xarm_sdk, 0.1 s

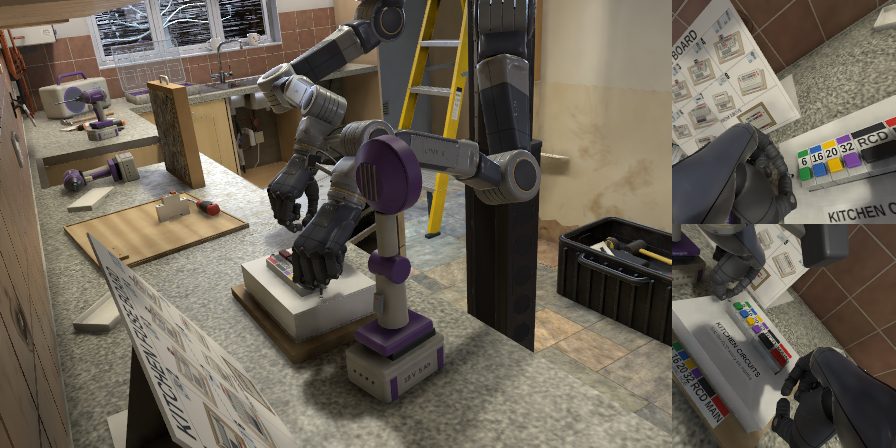R 501 125 1013, 0 0 -100, 93 36 0, 0, tips 18 37 106, 19 56 108, 6 43 74, -10 40 66, -21 39 60. L 561 318 991, 0 0 -100, -96 -28 0, 0, tips 18 -36 106, 19 -53 108, 7 -44 67, -10 -41 60, -22 -41 54. Base. Camera 868 1016 1402, -41 -83 -37, -87 48 -10
right.set_servo_cartesian([500.8, 125.0, 1012.6, 180.0, 0.0, 110.9])
right.set_gripper_position(0)
right.move_thumb(17.8, 37.4, 106.1)
right.move_index(18.8, 56.1, 108.2)
right.move_middle(6.2, 43.3, 74.0)
right.move_ring(-10.0, 40.2, 66.1)
right.move_little(-21.3, 38.9, 59.7)
left.set_servo_cartesian([560.6, 317.5, 991.5, -179.9, 0.1, -73.9])
left.set_gripper_position(0)
left.move_thumb(17.6, -35.9, 106.0)
left.move_index(18.9, -53.0, 108.1)
left.move_middle(6.7, -44.3, 67.2)
left.move_ring(-10.0, -41.1, 60.3)
left.move_little(-21.9, -40.7, 53.9)
base.move(0.0, 0.0, 0.0)

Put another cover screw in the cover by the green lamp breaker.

right.set_servo_cartesian([500.8, 125.0, 1012.7, 180.0, 0.1, 110.9])
right.set_gripper_position(4)
right.move_thumb(17.7, 37.7, 106.7)
right.move_index(18.7, 56.2, 108.3)
right.move_middle(6.2, 43.3, 74.1)
right.move_ring(-9.9, 40.9, 65.9)
right.move_little(-20.9, 38.9, 60.3)
left.set_servo_cartesian([560.0, 317.5, 989.5, -179.9, 0.1, -73.9])
left.set_gripper_position(3)
left.move_thumb(17.7, -38.1, 105.1)
left.move_index(19.9, -49.3, 105.9)
left.move_middle(6.7, -44.4, 67.4)
left.move_ring(-10.1, -41.1, 60.5)
left.move_little(-21.6, -40.7, 53.9)
base.move(0.1, -0.2, 0.0)
